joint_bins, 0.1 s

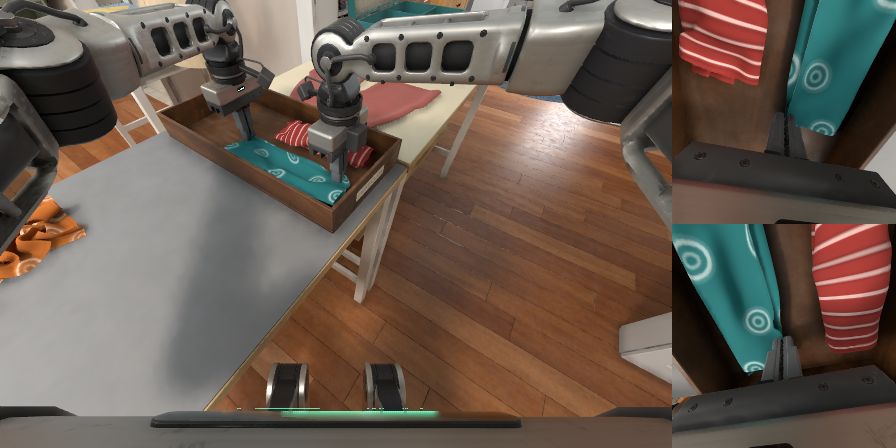R joints 98 10 -102 77 -80 81 9, 483 -5 29, 0 0 -100, 83 -56 0, 2. L joints 94 12 -109 29 -72 85 -109, 628 208 29, 0 0 -100, -83 56 0, 3. Torso joints 286. Base. Head 0 53. Camera 114 0 351, 61 0 -80, 0 -100 0

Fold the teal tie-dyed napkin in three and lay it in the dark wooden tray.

128 128 128 128 128 128 128 0 128 128 128 128 128 128 128 13 128 128 128 128 128 128
